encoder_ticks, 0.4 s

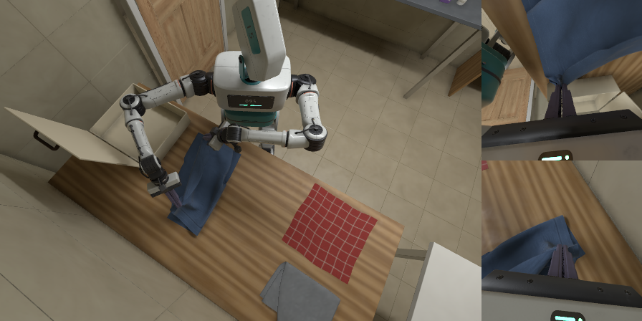R joints 102 62 -97 94 94 -64 4, 587 -311 117, 44 23 -87, 46 -89 0, 2. L joints 107 4 -95 101 -56 46 151, 261 -208 155, -29 -58 -76, 89 -45 0, 4. Torso joints 269. Base. Camera 714 0 1119, -33 -3 -94, -6 100 -1
3205,2759,947,3115,3113,1321,2094,2,3261,2091,971,3200,1415,2573,3763,4,269,0,0,2048

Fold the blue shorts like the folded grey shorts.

3188,2778,939,3120,3102,1329,2090,1,3236,2035,944,3177,1371,2534,3793,1,269,0,0,2048
